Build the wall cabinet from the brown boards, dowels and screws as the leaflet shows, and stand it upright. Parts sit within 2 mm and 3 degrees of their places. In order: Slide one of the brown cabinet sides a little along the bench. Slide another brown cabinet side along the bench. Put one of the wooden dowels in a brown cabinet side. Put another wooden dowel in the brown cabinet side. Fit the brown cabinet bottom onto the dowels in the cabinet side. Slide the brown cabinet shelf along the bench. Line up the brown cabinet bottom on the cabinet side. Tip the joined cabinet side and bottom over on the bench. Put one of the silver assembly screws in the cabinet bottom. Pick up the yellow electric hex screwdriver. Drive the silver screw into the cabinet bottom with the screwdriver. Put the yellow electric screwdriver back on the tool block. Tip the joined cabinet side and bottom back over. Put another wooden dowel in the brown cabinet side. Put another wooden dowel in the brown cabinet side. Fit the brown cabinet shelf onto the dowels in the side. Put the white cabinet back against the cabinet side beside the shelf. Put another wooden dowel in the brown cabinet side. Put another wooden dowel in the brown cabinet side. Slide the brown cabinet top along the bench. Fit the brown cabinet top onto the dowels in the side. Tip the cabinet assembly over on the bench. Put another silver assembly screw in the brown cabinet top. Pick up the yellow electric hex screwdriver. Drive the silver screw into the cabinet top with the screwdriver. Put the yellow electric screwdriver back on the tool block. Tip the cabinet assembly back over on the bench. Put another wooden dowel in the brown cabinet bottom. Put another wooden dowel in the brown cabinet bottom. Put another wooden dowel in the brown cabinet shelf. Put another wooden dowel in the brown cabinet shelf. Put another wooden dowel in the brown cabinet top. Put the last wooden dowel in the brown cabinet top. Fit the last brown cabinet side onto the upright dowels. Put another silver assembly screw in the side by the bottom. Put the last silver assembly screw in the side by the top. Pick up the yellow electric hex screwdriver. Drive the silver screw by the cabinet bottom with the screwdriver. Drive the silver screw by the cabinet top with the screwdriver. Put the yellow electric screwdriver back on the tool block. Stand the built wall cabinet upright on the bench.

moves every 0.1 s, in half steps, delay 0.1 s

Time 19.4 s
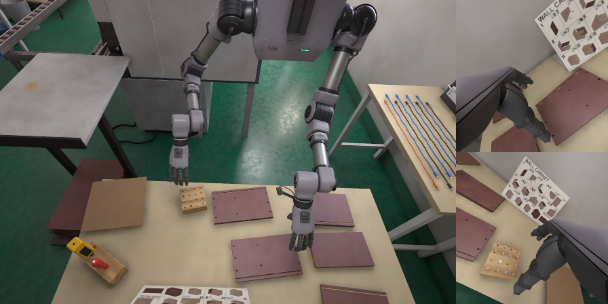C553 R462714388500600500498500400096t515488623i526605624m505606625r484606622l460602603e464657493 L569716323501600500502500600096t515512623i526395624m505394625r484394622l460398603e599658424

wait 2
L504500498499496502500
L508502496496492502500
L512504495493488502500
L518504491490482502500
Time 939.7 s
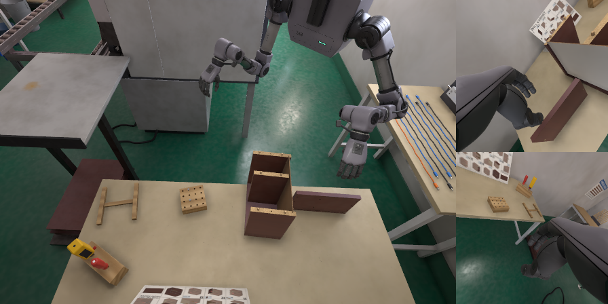C553 R486690498502600500430501429042t515518625i523576626m505575625r487576622l466576609e554688554 L622689378508600494538502592044t515483624i523424626m505424626r487423622l466423609e693668447

hold
hold
B502502494
B505505480
B510509463
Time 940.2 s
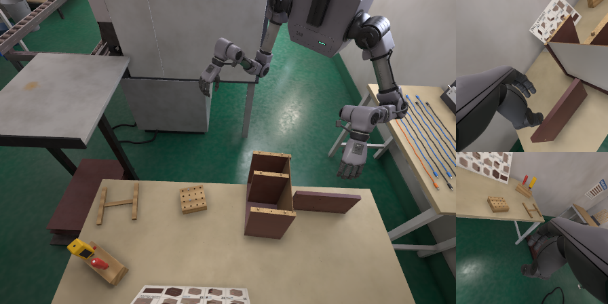C553 R486690499502600500429501429042t515518625i523576626m505575625r487576622l466576609e555688554 L621689378508600494539502592044t515483624i523424626m505424626r487423622l466423609e691668444

B514513448
B516516439
B518517434
B517516436
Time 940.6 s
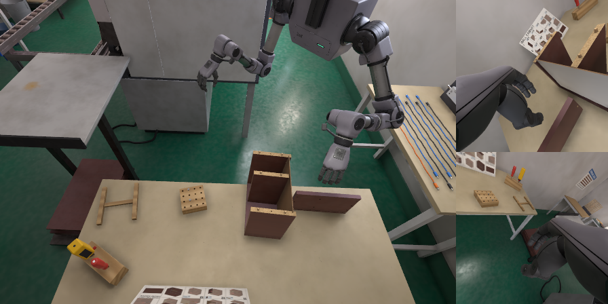C553 R482690511501600500419501442042t515518625i523576626m505575625r487576622l466576609e559688556 L595689370507600493553502585044t515483624i523424626m505424626r487423622l466423609e674668423

B515514444
B512511455
B508507472
hold
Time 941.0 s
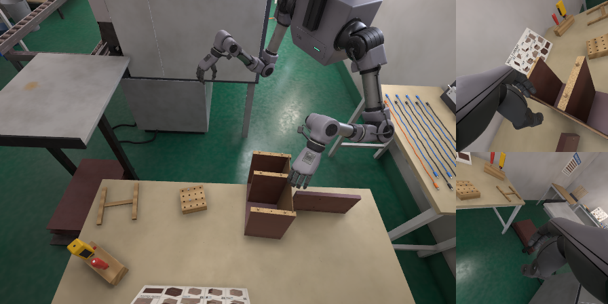C553 R480690524501600499411501455042t515518625i523576626m505575625r487576622l466576609e563688556 L570689367506600492566502575044t515483624i523424626m505424626r487423622l466423609e658668409

hold
hold
hold
hold
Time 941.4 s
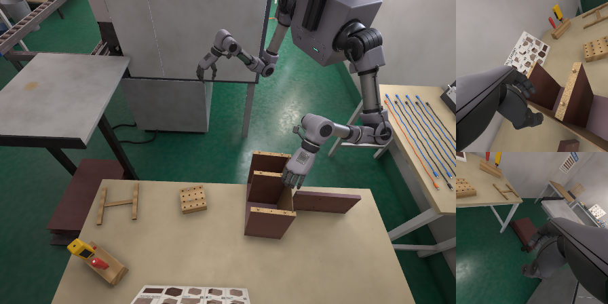C553 R480690525501600499410501456042t515518625i523576626m505575625r487576622l466576609e562688556 L569689368506600492566502575044t515483624i523424626m505424626r487423622l466423609e658668409

hold
L498500499500502500500
L494496492503508497500t500501501i500499500m500499500r500499500l500499500
L489494485505516494500
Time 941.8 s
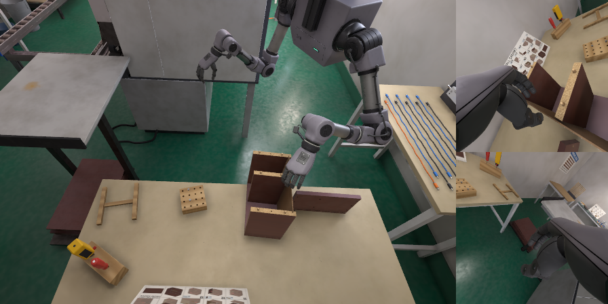C553 R480690525501600500410501456042t515518625i523576626m505575625r487576622l466576609e562688556 L568689367506600492567502574044t515483624i523424626m505424626r487423622l466423609e658667408

L485490480508526491500t500501500
L485490480509530489500
L489488483509532489500
L493490486509532489500
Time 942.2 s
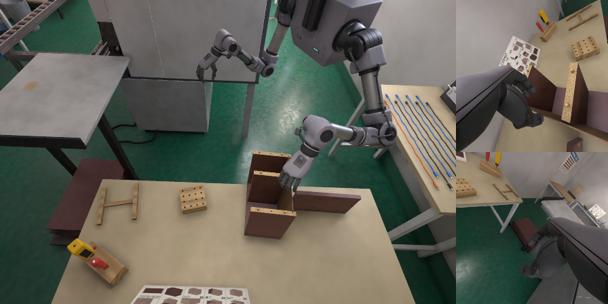C553 R480690525501600499410501456042t515518625i523576626m505575625r487576622l466576609e562688556 L566687363512599496580493559046t515484624i523423626m505423626r487423622l466423609e655660400

L497492487509532489500
L501494490511532491500
L505494494509532492500
L509496495508532491500
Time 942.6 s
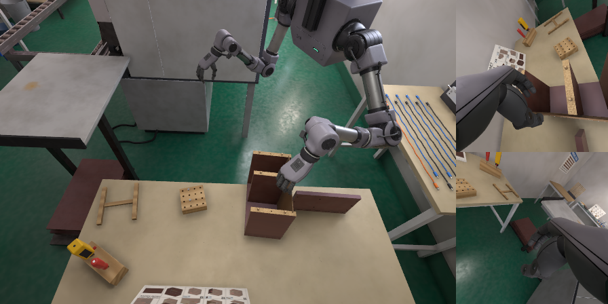C553 R480690525501600499410501456042t515518625i523576626m505575625r487576622l466576609e562688556 L566685361519598500591482538046t515484624i523423626m505423626r487423622l466423609e654653394

L510496498508534491500
L510498501509534492500
L514498502511534493500
L517498501509532495500
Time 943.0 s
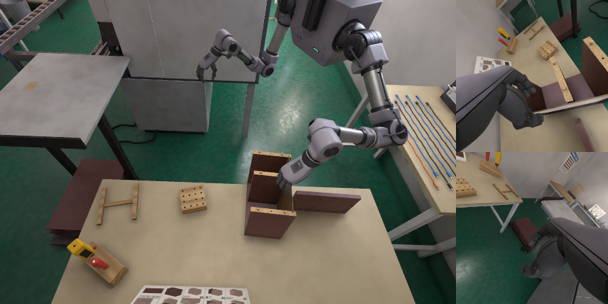C553 R480690525501600499410501456042t515518625i523576626m505575625r487576622l466576609e562688556 L568685361525597500596475512046t515484624i523423626m505423626r487423622l466423609e654649390

L517500501508532496500
L519502503508534496500
L522502502508534496500
L522504502508534496500
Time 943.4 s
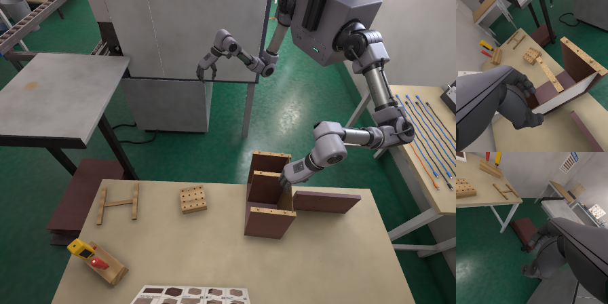C553 R480690525501600499410501456042t515518625i523576626m505575625r487576622l466576609e562688556 L572685361528596499595472486046t515484624i523423626m505423626r487423622l466423609e655644388

L523506504508534499500
L525506505507534501500
L527506502507534501500
L527510502507534501500
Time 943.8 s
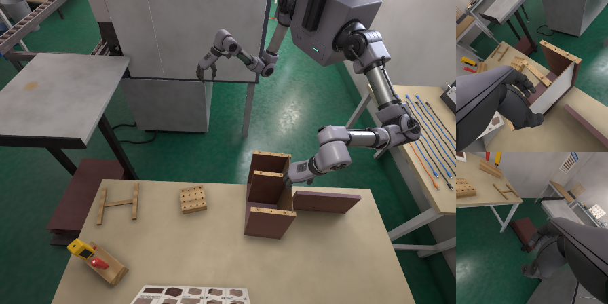C553 R480690525501600499410501456042t515518625i523576626m505575625r487576622l466576609e562688556 L577686362528596497588473461046t515484624i523423626m505423626r487423622l466423609e657639386

L529512503509534502500
L530514502507534504500
L530516502506534505500
L531520503506534505500
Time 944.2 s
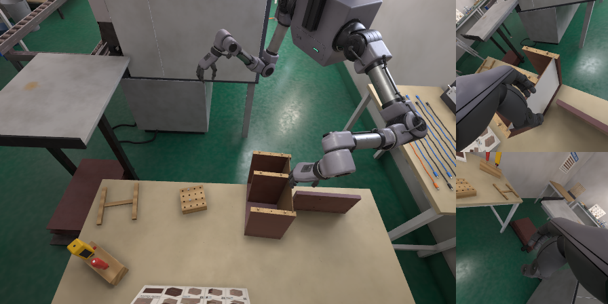C553 R480690525501600499410501456042t515518625i523576626m505575625r487576622l466576609e562688556 L583689362525597495575478438046t515484624i523423626m505423626r487423622l466423609e659636386

L534522503506534505500
L537526502508534506500
L540528502506534508500
L543534502506534508500
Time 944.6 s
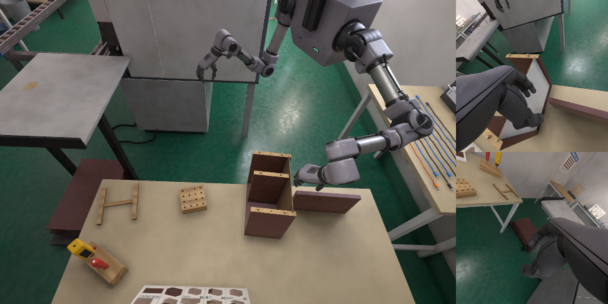C553 R480690525501600499410501456042t515518625i523576626m505575625r487576622l466576609e562688556 L591694363519598494558484420046t515484624i523423626m505423626r487423622l466423609e662633386

L543538505505534507500
L547542506505534507500
L553544508505534509500
L556546508505534509500
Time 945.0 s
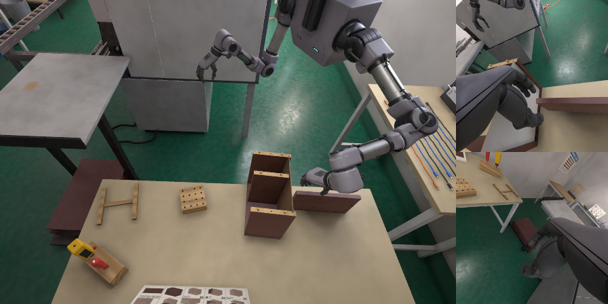C553 R480690525501600499410501456042t515518625i523576626m505575625r487576622l466576609e562688556 L600703364511599494537491407046t515484624i523423626m505423626r487423622l466423609e665631386

L559548510505534507500
L564552514505534507500
L570554517506534508500
L570552517508532506500
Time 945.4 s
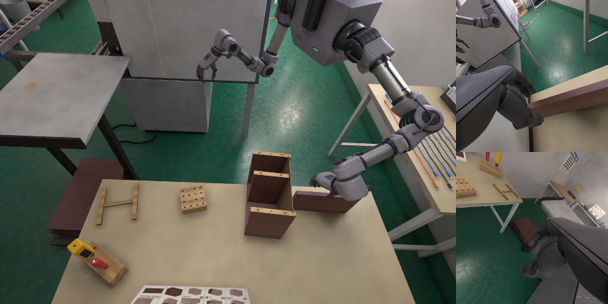C553 R480690525501600499410501456042t515518625i523576626m505575625r487576622l466576609e562688556 L613713366504600496513496401046t515484624i523423626m505423626r487423622l466423609e669631388

L560544516506528505500
L547532513505522504500
L526516506502512501500
hold
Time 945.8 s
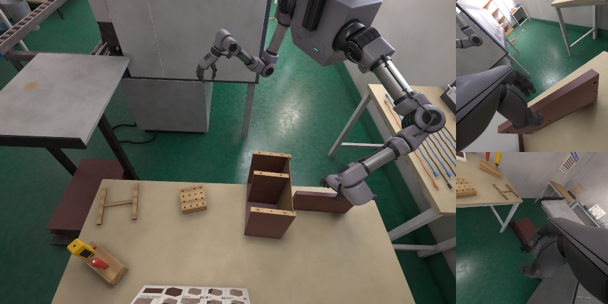C553 R480690525501600499410501456042t515518625i523576626m505575625r487576622l466576609e562688556 L625722369500600500494500400046t515484624i523423626m505423626r487423622l466423609e671632390

L500500500
hold
hold
hold
L499512502t500498500i500502500m500502500r500502500l500501500
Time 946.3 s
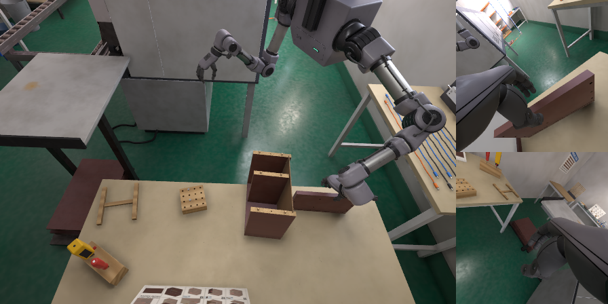C553 R480690525501600499410501456042t515518625i523576626m505575625r487576622l466576609e562688556 L626722369500600500493500400046t515484624i523423626m505423626r487423622l466423609e671632390

L499526504t500495500i500503500
L498538506t501484498i499508499m500505499
L499544504t500497500i500502500m500501500l500501500
L499548502t500504501i500498500m500499500
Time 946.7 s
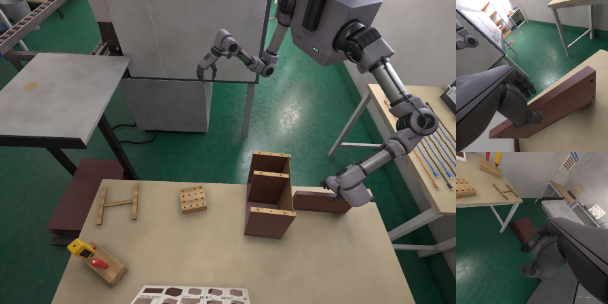C553 R480690525501600500410501456042t515518625i523576626m505575625r487576622l466576609e562688556 L625728370500600500494500400032t515474623i523428625m505426625r487424622l466423609e670643395

L499550502
L499548502
L500548500t500502500
L500542500
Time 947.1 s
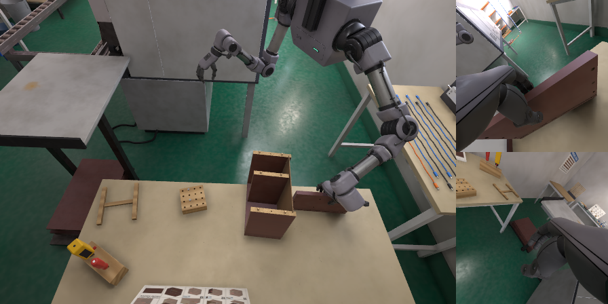C553 R480690525501600500410501456042t515518625i523576626m505575625r487576622l466576609e562688556 L625739370500600501494501400041t515481625i523425625m505424625r487424622l466424609e665656401

L500530500
L500516500
hold
hold
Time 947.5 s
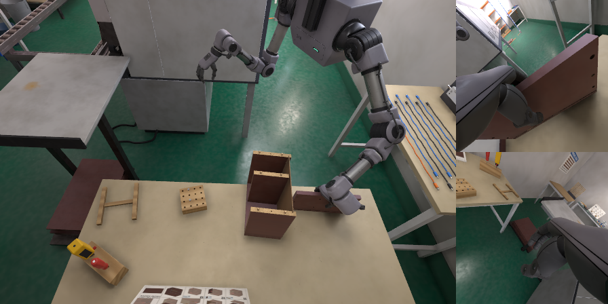C553 R480690525501600500410501456042t515518625i523576626m505575625r487576622l466576609e562688556 L625744371500600500494500400042t515482625i523425625m505424625r487424622l466424609e662660403

Lt500497500i500502500m500502500r500502500l501503500
Lt500494500i500505500m500505500r500505500l501506500
Lt500494500m500505500r500505500
Lt500495500i500505500m500505500r500505500l501505500
Lt500495500i500505500m500505500r500505500l501505500
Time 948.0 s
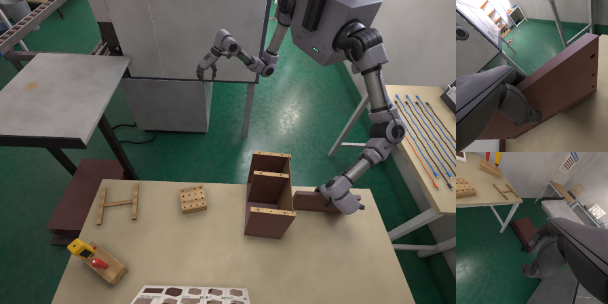C553 R480690525501600499410501456042t515518625i523576626m505575625r487576622l466576609e562688556 L625744370500600500494500400032t515477625i523429625m505429625r487429622l467430609e662660403

Lt500495500i500505500m500505500r500505500l501505500
Lt500495500i500505500m500505500r500505500l501504500
Lt500495500i500505500m500505500r500505500l501504500
Lt500495500i500505500m500505500r500505500l501504500
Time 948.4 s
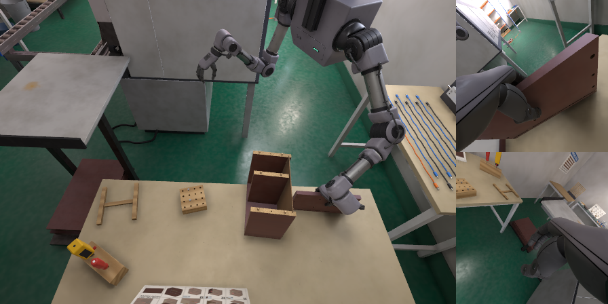C553 R480690525501600499410501456042t515518625i523576626m505575625r487576622l466576609e562688556 L625744370500600500494500400020t515471625i522436625m505436625r488436622l468435609e662660403

Lt500494500i499505500m500505500r500505500l501504500
Lt500500499i499506500m500506500r501506500l501504500
Lt501486496i500506498m500503499r500502499l501505500
Lt504463482i499517492m500508495r500505498
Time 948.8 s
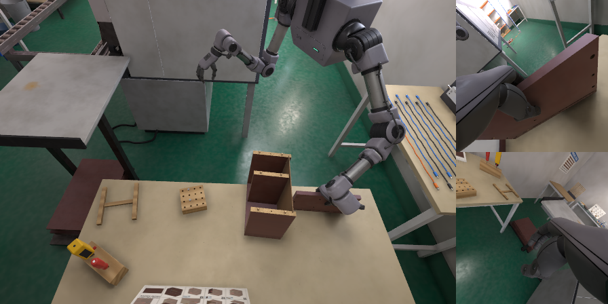C553 R480690525501600499410501456042t515518625i523576626m505575625r487576622l466576609e562688556 L625744370500600500494500400015t515471625i522441626m505441626r488441622l469441609e662660403

Lt509446465i498525486m500513492r501507497l500503499
Lt510445460i498529484m500515492l500505499
Lt510446461i497530484m500516492r501509497l500505499
Li497531483l500504499
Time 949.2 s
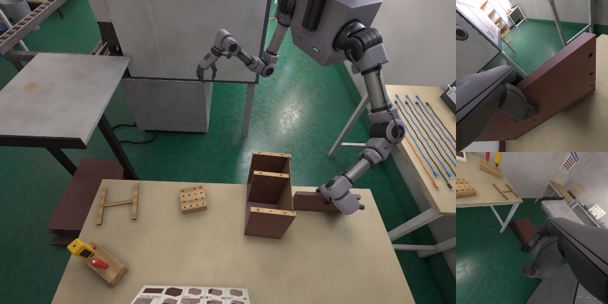C553 R480690525501600499410501456042t515518625i523576626m505575625r487576622l466576609e562688556 L625744370500600500493500400011t515466624i522440625m505440625r488440622l469441609e662660403

Ll500505499
Ll500505499
hold
hold
hold
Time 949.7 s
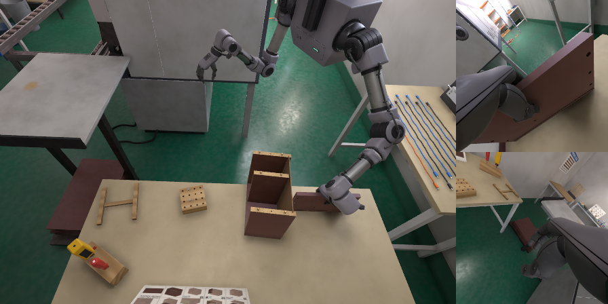C553 R480690525501600499410501456042t515518625i523576626m505575625r487576622l466576609e562688556 L625744371500600500493500400011t515466624i522440625m505440625r488441622l470442609e662660403

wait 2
L501490498
L501476498
L500458497l500504499
L500444497l499504499
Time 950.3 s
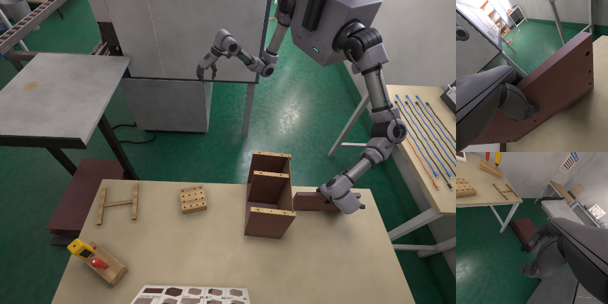C553 R480690525501600500410501456042t515518625i523576626m505575625r487576622l466576609e562688556 L625742371500600500494500400011t515466624i522440625m505440625r488441622l470443609e665656401

L500434497l499504499
L501440498r501509496l499504499
L498462499l499504499
L498486499l499504499
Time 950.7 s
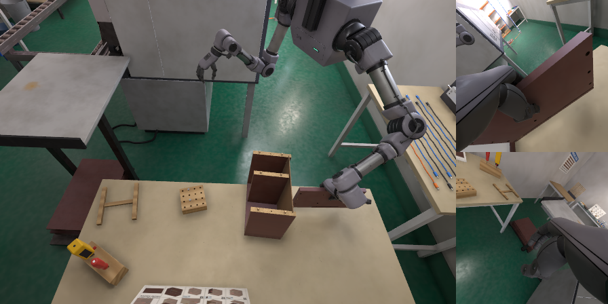C553 R480690525501600499410501456042t515518625i523576626m505575625r487576622l466576609e562688556 L625730370500600500493500400011t515466624i522440625m505440625r488441622l470443609e670643395

L499496502l499504499
Lr501508497l499504499
Ll499504499
Ll499504499
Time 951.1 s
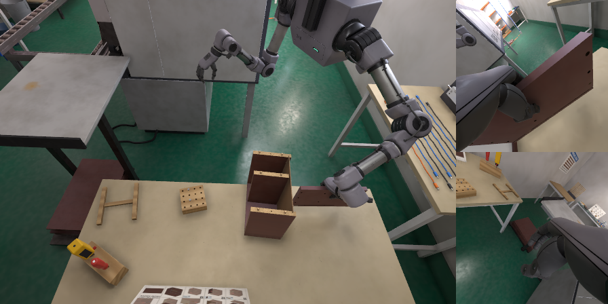C553 R480690525501600500410501456042t515518625i523576626m505575625r487576622l466576609e562688556 L625729371500600500494500400011t515466624i522440625m505440625r488441622l470443609e671643395

L503496500l499504499
L516488506504506495500l499504499
L532480514508512494500l499504499
L547474521512518489500t510447461l499504499
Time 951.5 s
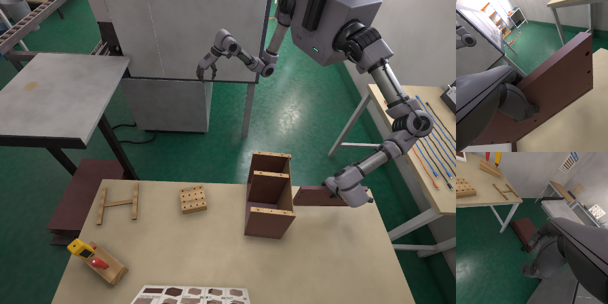C553 R480690525501600500410501456042t515518625i523576626m505575625r487576622l466576609e562688556 L628728372502600502491502400011t515466624i522440625m505440625r488441622l470443609e672640394

L558472525514520486500l499504499
L559470526514522486500l498503499
L561468527514522486500l498503499
L559468526514522486500t510447462l498503499
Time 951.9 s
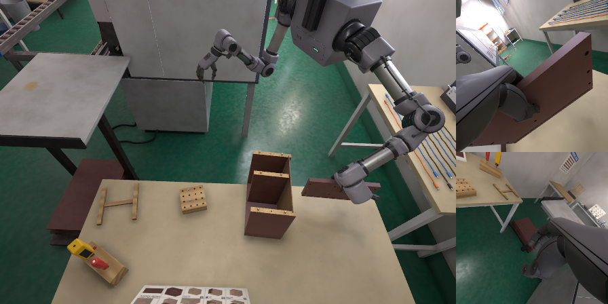C553 R480690525501600499410501456042t515518625i523576626m505575625r487576622l466576609e562688556 L640722378513599510476513404011t515466624i522440625m505440625r488442622l470443609e674629390

L559468526514522486500l498503499
L547474521513518487500l498502499
L536480517511512491500l498502500
L521488510507506495500l498501500
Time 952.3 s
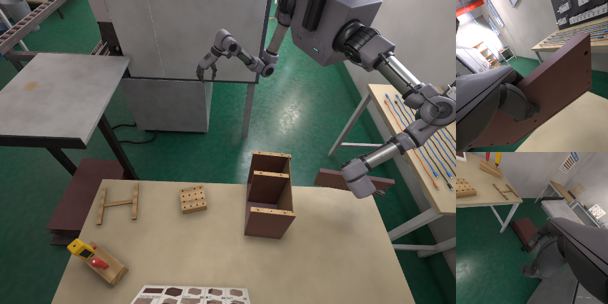C553 R480690525501600499410501456042t515518625i523576626m505575625r487576622l466576609e562688556 L652717383524596517464525410011t516466624i522440625m505441625r488442622l470443608e671618386

Ll498501500
Lt509447462l498502500
Ll498502500
Ll498502499
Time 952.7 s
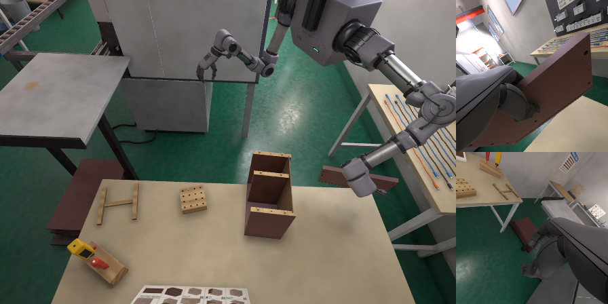C553 R480690525501600500410501456042t515518625i523576626m505575625r487576622l466576609e562688556 L654716384525595518463527411011t516466624i522440625m505441625r488442622l470443609e671617385

Ll498503499 B502498502
Ll498502500 B505495506
Ll498501500 B509490511
Lr501508496l498502500 B513486515
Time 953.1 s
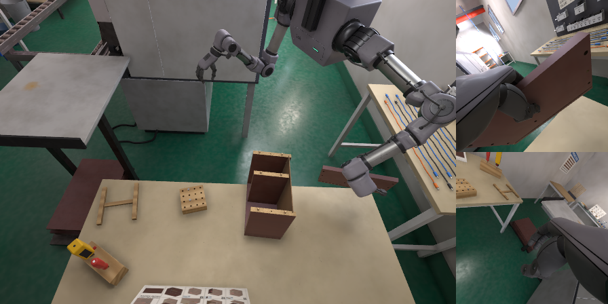C553 R478690524501600500411501455042t515518625i523576626m505575625r487576622l466576609e559688556 L654716385525595518465527410011t516466624i522440625m505441625r488442622l470443609e670617387

Ll498502499 B517483518
Ll498502499 B521480523
Ll498502500 B525476527
Ll497501500 B528473530
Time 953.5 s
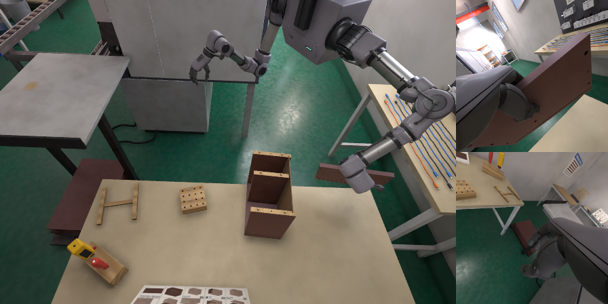C553 R467690519501600500414501449042t515518625i523576626m505575625r487576622l466576609e545688556 L651716391524595520470527408011t516466624i522440625m505441625r488442621l470443608e667617395

Ll497501500 B531470534
Ll498502500 B534466539
Ll497502500 B537464541
Ll498502500 B541461544
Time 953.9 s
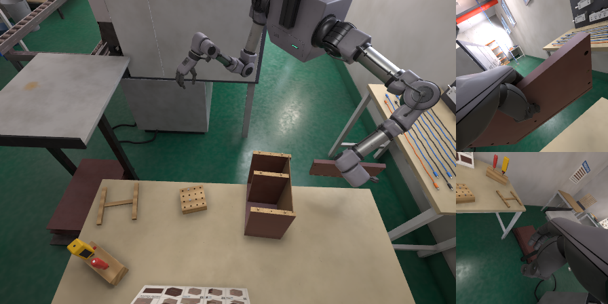C553 R449690509501600500420501441042t515518625i523576626m505575625r487576622l466576609e522688553 L645716401522595522480527406011t516466624i522440625m505441625r488442621l470443609e661617407

Ll498502499 B544459547
L497496497l498502499 B545457549
Ll497502500 B547455552
Lt508447462r500507497l497501500 B549454553
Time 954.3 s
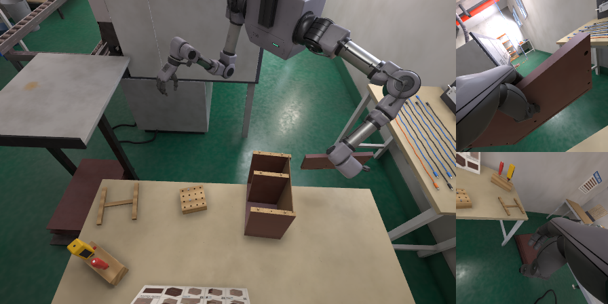C553 R426690493501600500429501430042t515518625i523576626m505575625r487576622l466576609e491688546 L636716413518595525493527404011t516466624i522440625m505441625r488442621l470443608e650616421

Ll497501500 B552451556
Ll497502500 B553451556
Ll497502499 B553451557
Ll497503499 B555450559
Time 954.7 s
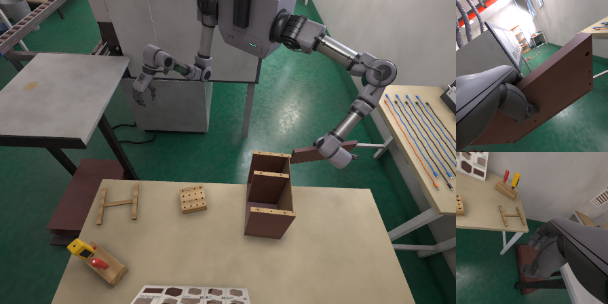C553 R403690469501600500442501419042t515518625i523576626m505575625r487576622l466576609e458688533 L623716426514595528510527404011t515466624i522440625m505440625r488441621l470442609e635616436

Lt510447463l497502499 B555449559
Ll497501500 B556448560
Ll497501500 B554449559
Ll497501500 B554450558
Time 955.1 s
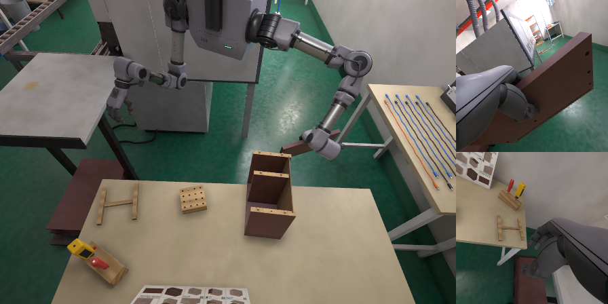C553 R383690440501600501457501410042t515518625i523576626m505575625r487576622l466576609e425688512 L607716437509595530527527407011t515466624i522440625m505440625r488441621l470442608e617616449

Ll497501500 B553451557
Ll497501500 B553450558
Ll497501500 B552452556
Ll497502500 B551453554
